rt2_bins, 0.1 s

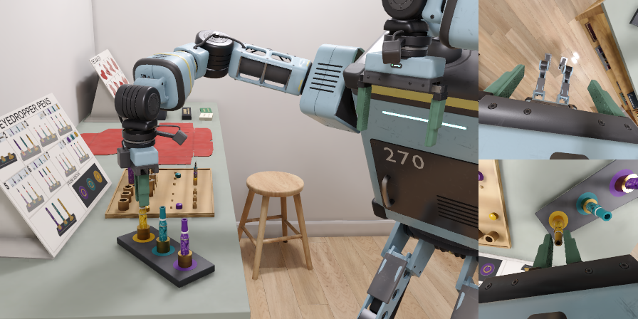R 551 -417 113, -1 -1 -100, 34 94 -1, 19. L 363 42 326, 0 0 -100, 0 -100 0, 110. Base. Camera 1083 393 526, -68 -66 -32, -71 71 2

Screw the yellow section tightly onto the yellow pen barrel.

0 128 128 128 128 129 142 234 128 128 128 128 128 128 0 128 128 128
